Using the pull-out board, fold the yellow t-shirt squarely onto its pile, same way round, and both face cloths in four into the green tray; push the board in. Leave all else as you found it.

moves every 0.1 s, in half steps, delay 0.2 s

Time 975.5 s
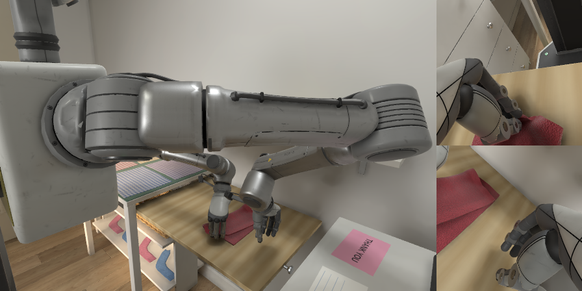C516 R540624420500600501557499582027t515529634i525572636m506572635r489573631e565518344 L502638439501600502513498599000t516464633i525451634m508449634r488449631e427569486

Lt504467483
Lt504467483
Lt504467483m499508495
L496504501498498499500t504467483
R496500501 L492490506498492499500t504467483
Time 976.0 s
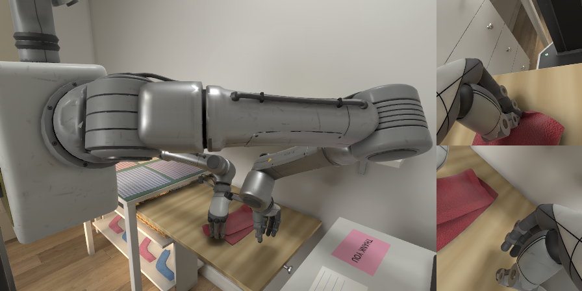C516 R540624420500600501557499582027t515529634i525572636m506572635r489573631e565518344 L502638438500600501513499599000t517458632i524451634m506453634r488449631e427569486

L487472511500484500500t504468483e478486521
L486460513500480500500t504469483
R496498501 L488458513501478498500t503469484
R494500500 L486466515501474498500t503469484
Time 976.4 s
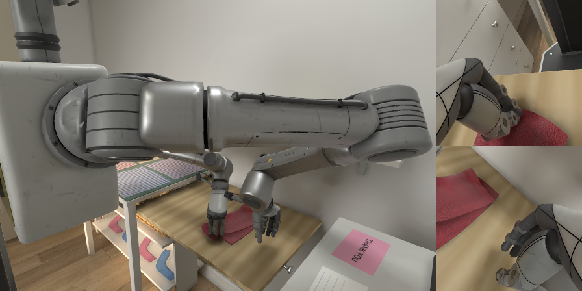C516 R540624421500600501557499582027t515529634i525572636m506572635r489573631e565518344 L500635440500600501505499600000t518455632i525449635m506456632r488449631e424568488

L485472517501470498500t503469484
R496500501 L483478516501468498500t504469483
R496500501 L483482516501468498500t504469483i494519489m499501497r500496500
L483484516501466498500t504469483i495518489
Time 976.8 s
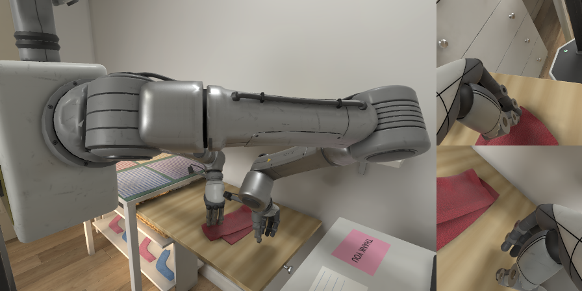C516 R539624421500600501557499582027t515529634i525572636m506572635r489573631e565518344 L498628443501600502486499599000t518455632i525449635m506456632r488449631e416566493

R496500501 L483482516501466496500t505477489i496515492m500499499
R493500502 L483482518501466496500t503487494i497511495m501498501
R491500504 L483482518501468496500t501496497i499508497m501496502
R486502507 L484484514501468496500t499504500i501503499m500495503
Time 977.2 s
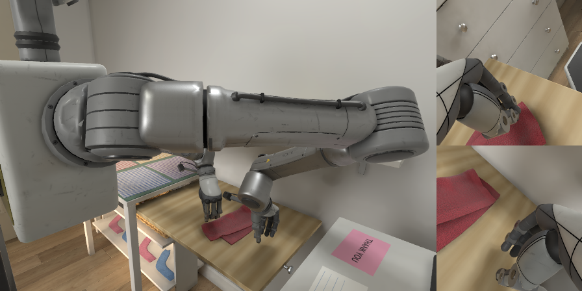C516 R539624421500600501557499582027t515529634i525572636m506572635r489573631e565519345 L495625447503600503462498593000t518452631i523445636m506453631r488445631e406567496

R483504510 L486486513501468496500t499508501i499500500m500494503
R478506515 L486490513501468498500
R475506516500502500500 L489494512501468498500t499505501
R475506516 L490498508499468498500t501495499i499504499m500501500
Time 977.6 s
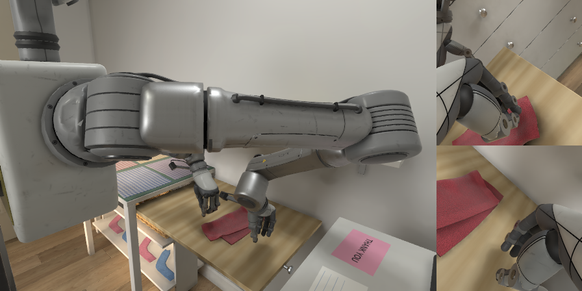C516 R536625423500600501557499582027t515529634i525572636m506572635r489573631e564520347 L492622450504600504442499581000t517458631i525445635m506448634r488445631e396568497

R475506516 L490500506499470498500t499506502i501498501m500499501
R473506516 L490500506498470499500t499503502i501498500
R473506516500502500500 L490498506500470500500t500502502m500498500
R475506516 L490498506501470498500t500498501
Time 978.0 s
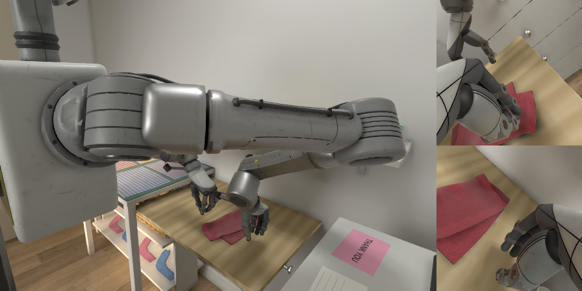C516 R531627427500600500557499582027t515529634i525572636m506572635r489573631e563524352 L491621452504600504425500566000t517462633i525445636m506446635r488445631e389573496

R475506516 L490500506501470498500t501496500
R475506516 L490500506499470498500t501496500
R475506516500502500500e489512534 L492500506499470498500t501495500i499501500
R476506514 L492498506501470498500
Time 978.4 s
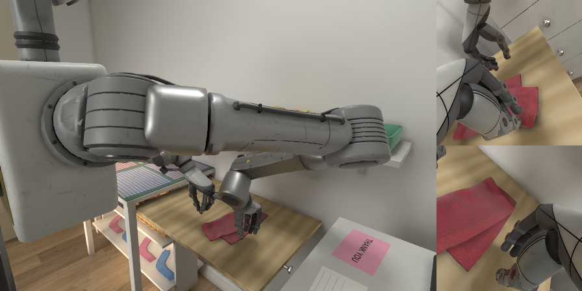C516 R526628430500600500558500581027t515529634i525572636m506572635r489573631e562527357 L489621454504600504412501548000t517460634i526444635m506445635r488445631e383578492

R476506514500502500500 L490500506500472500500t501496500
R479508511 L491500502500474500500t501486494i498509496m500505498
R483510508500502500500 L494500500501478498500t503472486i496517492m500509495
R486510505500504500500 L496500501501480498500t504469484i495519491m500510495
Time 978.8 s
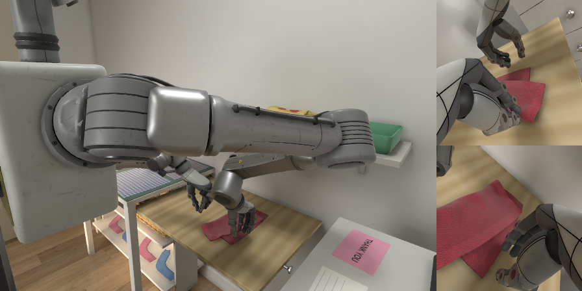C516 R521630434500600500559500581027t515529634i525572636m506572635r489573631e560530363 L487621455504600504404502529000t517456634i525444636m506445635r488445631e379584487

R486510505 L495500503501480498500t502478490i496514494m499505497
R487510503500504500500 L494500500500480500500t502489495i496508497m499502499
R489510503 L494500500500482500500t501498499i497503499m499500501
R491506502 Lt499503500i497501500m500498501
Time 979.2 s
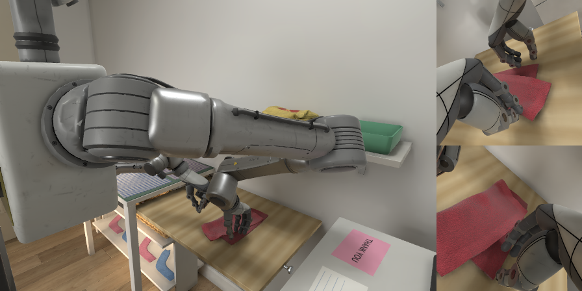C516 R519632435500600500561500579027t515529634i525572636m506572635r489573631e558533367 L486622456504600504401504514000t518451632i528446635m506448634r488445631e377589482

L498500499500496500500
Li499502499m500499500
R499498498
hold
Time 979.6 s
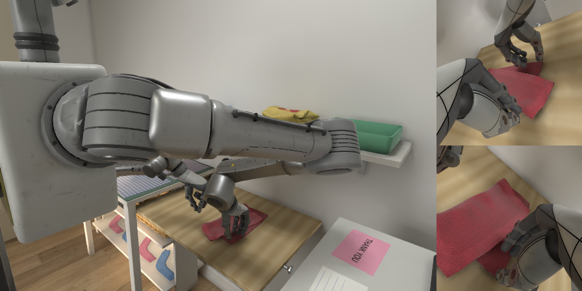C516 R517634435500600500562500579027t515529634i525572636m506572635r489573631e557535368 L486622456504600504400503507000t518456633i525445636m506446635r488445631e376592479

hold
L501498498
L501498496
hold
Lt500498500
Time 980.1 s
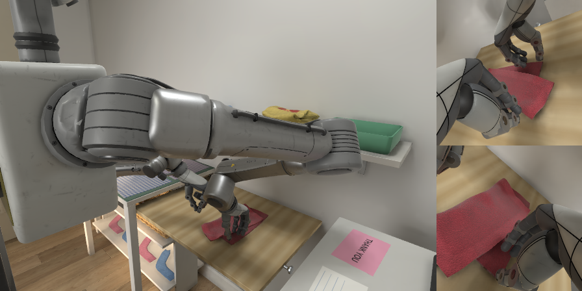C516 R517634435500600500562500579027t515529634i525572636m506572635r489573631e557535368 L486622456504600504400503507000t518456633i526445635m506446635r488445631e377592479

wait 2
R508494492 L501500496500510500500t500500499i499500500m500499500r500498500
R519490484 L504502493502520501500t499506500i500493501m501492501r500492501
R524488479 L508502492502526501500t498514501i500486501m501483502r500485500
R524488477 L509502490499526502500t498515501i500482501m500486500r500489499
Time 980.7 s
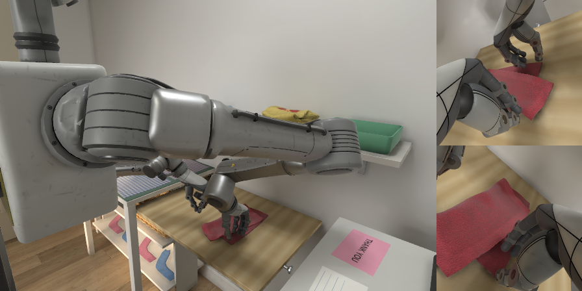C516 R518633435500600500562500579027t515529634i525572636m506572635r489573631e558534367 L486622455504600504401503510000t518456633i525445636m506446635r488444631e377591480

R524488479 L506502491499526502500t498509500i499490499m500490499r500491500
R524488479 L506500491500526500500t499503500
R522490479 L506500491500526500500i500500499m500498500r500497500
R524488479 L506502491499526502500
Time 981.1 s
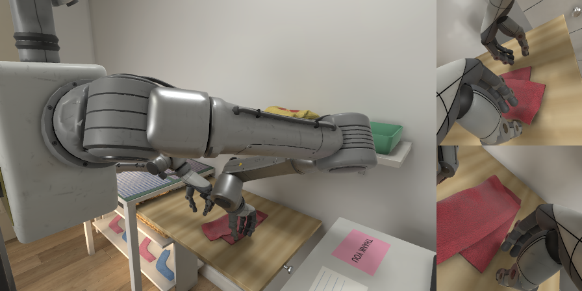C516 R523631431500600500562500579027t515529634i525572636m506572635r489573631e560531362 L488623454503600504404502528025t515470634i525428636m507430635r488430631e380586485

R524488479 L506500491499526502500
R523488481 L506500491499524502500
R523488481 L509502490499524502500
R522488481 L509504490499526502500
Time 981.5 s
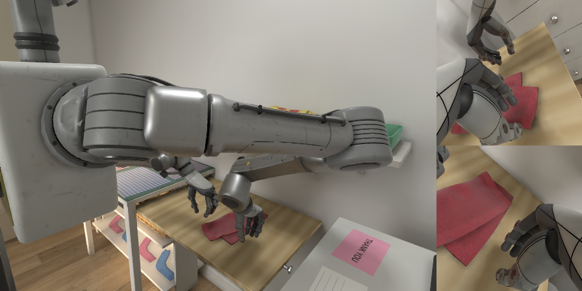C516 R528629427500600500562500579027t515529634i525572636m506572635r489573631e562527356 L490623452503600503411501546027t515471634i525428635m507428635r488427631e383581490

R524488479 L509506488500524500500
R522488481 L512508485500522500500
R514492487 L513508483499522502500
L513510483499524502500
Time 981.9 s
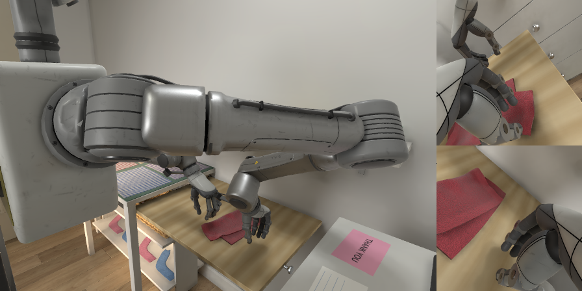C516 R533627423500600500562500579027t515529634i525572636m506572635r489573631e564524350 L492625450503600503420500561027t515471634i525428635m507428635r488427631e389577493

L515512483498524501500
L515510483498522501500
L515510483499522502500
L515510483500522500500
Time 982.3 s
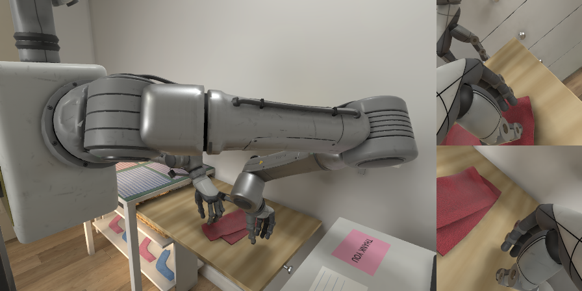C516 R535626421500600500562500579027t515529634i525572636m506572635r489573631e564522348 L495627447502600502432500573027t515471634i525428635m507428635r488427631e396574494

L515510483500522500500
L513512483499522502500
L512512485498520501500
L510512486498516501500
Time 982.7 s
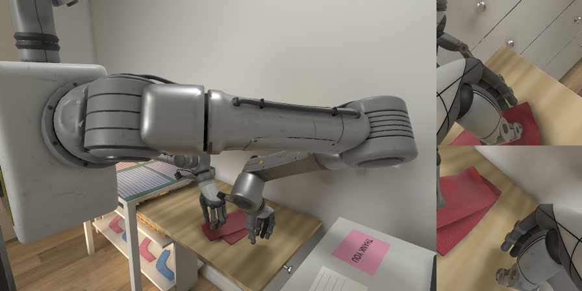C516 R535626421500600500562500579027t515529634i525572636m506572635r489573631e564522348 L498630443501600501444500583027t515471634i525428635m507428635r488427631e404572494

L507514489500512500500
L504516493500508500500
L501518496
L499520498
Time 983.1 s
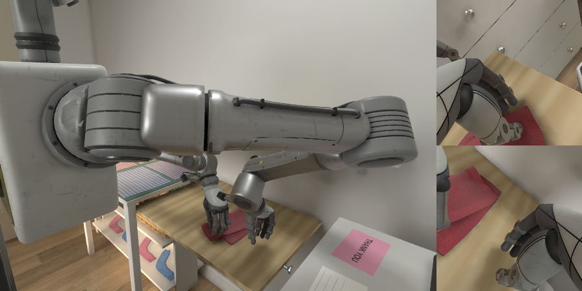C516 R535626421500600500562500579027t515529634i525572636m506572635r489573631e564522348 L501633440500600500455500589027t515471634i525428635m507428635r488427631e410572492

L499520498
L499518498
L498512499
hold
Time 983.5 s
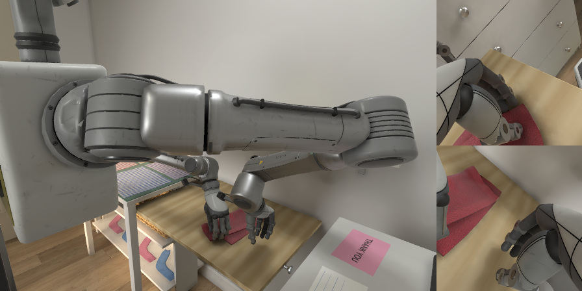C516 R535626421500600500562500579027t515529634i525572636m506572635r489573631e564522348 L501637440500600500456500590027t515471634i525428635m507428635r488427631e411573491

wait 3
L498508499
L498512499t500499500i500501500m500501500r500501500
Lt501496500i500505500m500504500r500504500
Lt500501500m500504500
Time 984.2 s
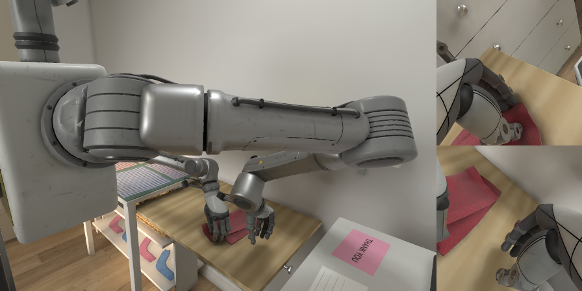C516 R535626421500600500562500579027t515529634i525572636m506572635r489573631e564522348 L501638440500600501456499590027t515471634i525428635m507428635r488427631e411574490

Li500505500m500504500r500504500
Li500505500m500504500r500505500
Lt500502501i500505500m500504500
Li500505500m500505500r500505500
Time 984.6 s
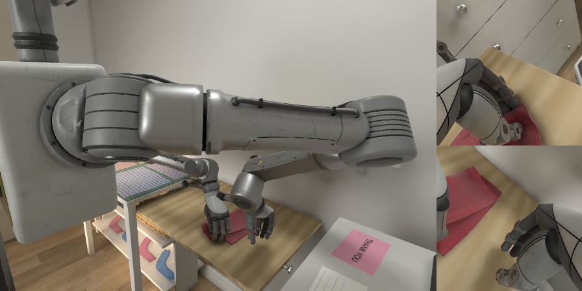C516 R535626421500600500562500579027t515529634i525572636m506572635r489573631e564522348 L501638440500600501456499590022t515471633i525433635m507432635r488431631e411574490

Li500505500m500505500r500505500
Li500505500m500505500r500505500
Li500506500m500505500r500505500
Li500506500m500505500r500505500
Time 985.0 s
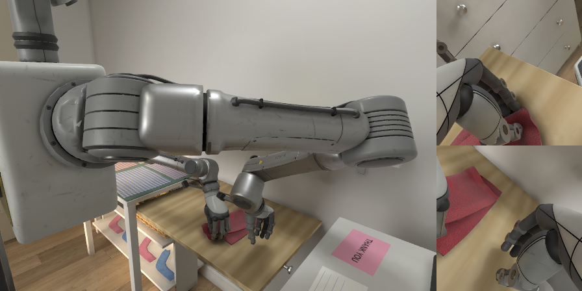C516 R535626421500600500562500579027t515529634i525572636m506572635r489573631e564522348 L501638440500600501456499590016t515471634i525439636m507438635r488437631e411574490

Li500506499m500505500r500505500
Li500505499m500505500r500505500
Lm500505500r500505500
Lt502484497i497508497m500504498
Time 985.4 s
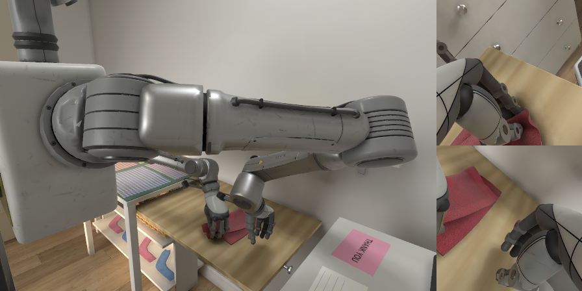C516 R535626421500600500562500579027t515529634i525572636m506572635r489573631e564522348 L501638440500600501456499590010t515471634i525446636m507444635r488443631e411574490

Lt503469490i495514493m499507495
Lt505458482i494519490m499510494
Lt505460482m499511494
Lt505460482m498512494
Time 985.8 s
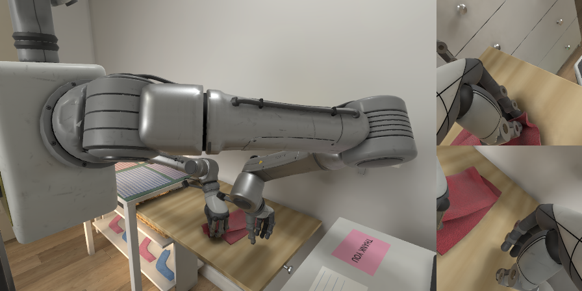C516 R535626421500600500562500579027t515529634i525572636m506572635r489573631e564522348 L501638440500600501456499590002t516468634i524451634m507448635r488448632e411574490

Lt505459482
Lt505459481m498513493
Lt505459481
Lt505459481
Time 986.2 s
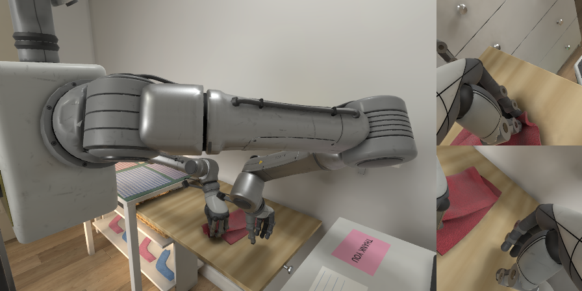C516 R535626421500600500562500579027t515529634i525572636m506572635r489573631e564522348 L501638440500600501456499590001t516466633i524451634m507448635r488448632e411574490

L497508497t505458481
L494494500498496499500t505458481
L491478504498492499500t505458481
L490468508498490499500t505459481
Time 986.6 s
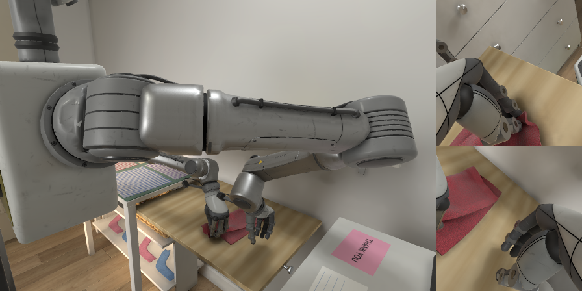C516 R535626421500600500562500579027t515529634i525572636m506572635r489573631e564522348 L501638440500600501456499590001t516466634i524451634m509448636r488448632e411574490

L487462511500490500500t505459481
L484466514500490500500t505459481
L483470516501490498500t505459481
L483476518501488498500t505459481
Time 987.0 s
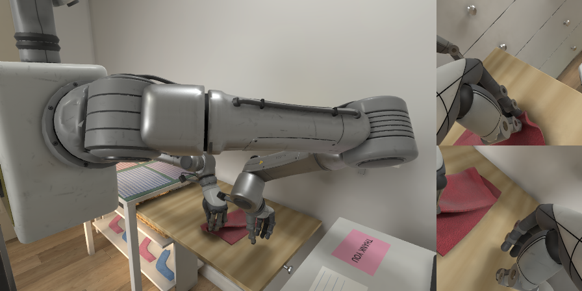C516 R535626421500600500562500579027t515529634i525572636m506572635r489573631e564522348 L499632442500600501450499586000t516465634i525450634m509447636r488448632e407572493

L481478518501488498500t505459480
L480478520502488499500t505459480
L480478520502488499500t505459480
L480478520502488499500t505459480
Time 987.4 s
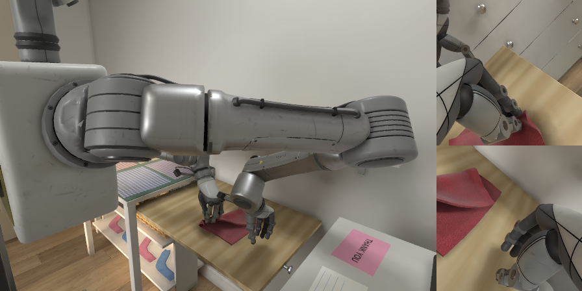C516 R535626421500600500562500579027t515529634i525572636m506572635r489573631e564522348 L496627446502600501443500582000t516465634i525450634m509447636r488448632e401571495

L481480518501490498500t505459480
L487488511501494498500t505459480
Lt505459480
L498498499t505459480
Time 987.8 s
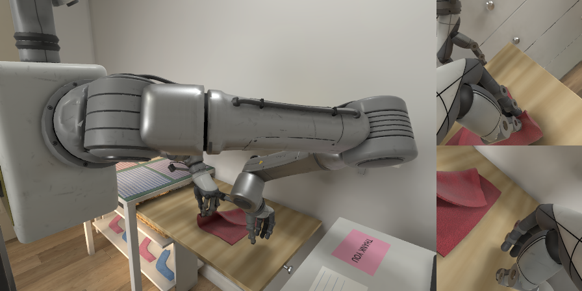C516 R535626421500600500562500579027t515529634i525572636m506572635r489573631e564522348 L492623450503600503436500577000t516465634i525450634m509447636r488448632e395569497

Lt505459480
Lt505459480
Lt505459480
Lt505459480
Lt505459480
Lt505459480
Lt505459480
Lt505459480
Lt505459480
R493500504 L495498503500498500500t505459480
R482504512500502500500 L490498508500496500500t505459480
R475506518 L484498512500494500500t505459480
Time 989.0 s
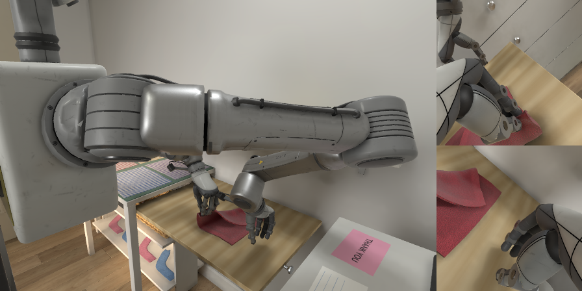C516 R535626421500600500562500579027t515529634i525572636m506572635r489573631e564522348 L492623450503600503436500577000t516465634i525450634m509447636r488448632e394569498

R470506521501502498500 L484500512t505459480
R470506521 L484500512501496498500t505459480
R470508521502502501500 L484498512502494499500t505459480
R472508520 L484498512t505459480
